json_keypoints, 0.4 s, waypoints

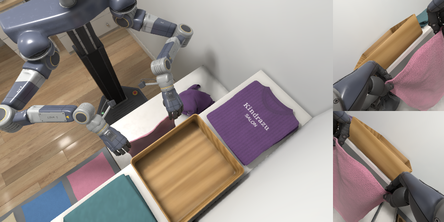R 593 -131 395, 29 8 -95, 92 25 30, 0, tips 17 40 124, 22 51 126, 4 47 125, -12 47 122, -28 49 109. L 594 112 395, 29 -8 -95, -92 25 -30, 0, tips 16 -39 125, 22 -52 126, 5 -50 127, -12 -47 122, -27 -49 110. Base. Camera 848 -98 1286, -30 22 -93, 59 81 0
{"right": {"points": [558.1, -140.4, 509.2, 584.3, -133.6, 391.9, 602.7, -128.7, 398.0], "thumb": [16.9, 40.2, 124.0], "index": [21.7, 51.4, 126.0], "middle": [4.2, 46.8, 125.2], "ring": [-12.3, 47.0, 121.8], "little": [-27.8, 49.3, 109.3]}, "left": {"points": [559.4, 121.8, 509.0, 585.0, 114.6, 391.5, 603.4, 109.5, 397.5], "thumb": [15.7, -38.8, 124.9], "index": [21.6, -51.6, 125.8], "middle": [4.6, -49.7, 126.5], "ring": [-12.4, -47.0, 122.1], "little": [-27.1, -48.6, 109.6]}, "base": [0.0, 0.0, 0.000]}

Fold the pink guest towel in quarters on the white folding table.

{"right": {"points": [534.3, -139.9, 473.2, 555.1, -134.0, 354.7, 573.6, -128.6, 359.9], "thumb": [21.4, 82.0, 98.0], "index": [17.7, 24.1, 111.8], "middle": [5.2, 34.1, 118.1], "ring": [-12.3, 46.9, 121.8], "little": [-27.7, 49.6, 109.3]}, "left": {"points": [535.7, 121.4, 472.6, 555.7, 115.8, 354.0, 574.2, 110.3, 359.1], "thumb": [17.4, -62.8, 114.7], "index": [19.7, -37.7, 119.8], "middle": [4.9, -41.0, 121.7], "ring": [-12.4, -46.9, 122.1]}}
